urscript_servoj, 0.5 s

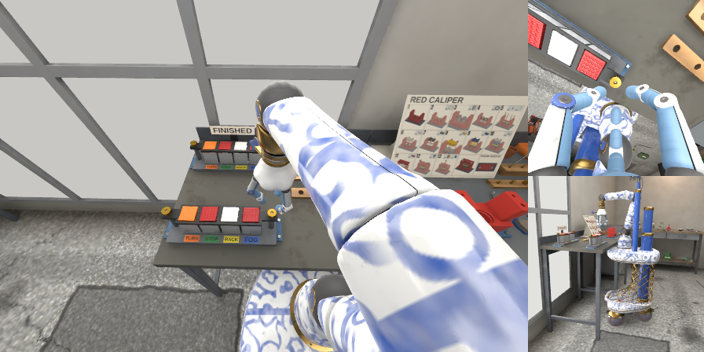R joints 9 -22 28 119 11 82 105, 275 128 1039, -1 0 -100, 2 -100 0, 34, tips 0 -25 147, 22 12 147, -21 12 146. Torso joints 419. Base. Head 0 50. Camera 17 151 1439, 64 0 -77, 0 -100 0
servoj([0.1517, -0.3918, 0.4879, 2.0739, 0.1869, 1.4242, 1.8272])
rq_move(194)
set_thumb([0.000, -0.025, 0.147])
set_index([0.022, 0.012, 0.147])
set_middle([-0.021, 0.012, 0.146])
set_torso([0.419])
set_base([0.000, 0.000, 0.0000])
set_head([0.0024, 0.8741])

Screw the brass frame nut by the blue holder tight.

servoj([0.1522, -0.3921, 0.4859, 2.0537, 0.1855, 1.4471, 1.8288])
rq_move(195)
set_middle([-0.022, 0.012, 0.146])
set_base([0.000, 0.000, 0.0002])
